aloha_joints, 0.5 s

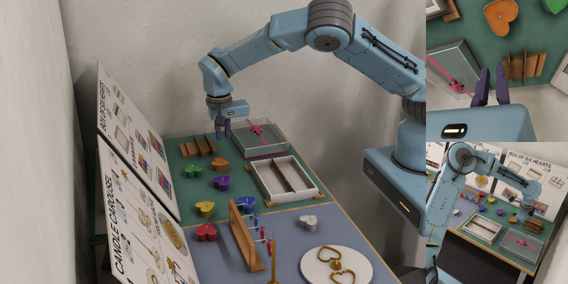R joints -16 49 -53 95 25 69 19, 578 -157 68, -1 -1 -100, 100 0 -1, 13. Torso joints 467. Camera 878 1160 745, -18 -87 -46, -97 23 -4
[-0.275, 0.864, -0.922, 1.664, 0.443, 1.204, 0.336, 0.18, 0.467]

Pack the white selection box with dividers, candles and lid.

[-0.159, 0.954, -0.883, 1.531, 0.462, 1.244, 0.297, 0.18, 0.468]
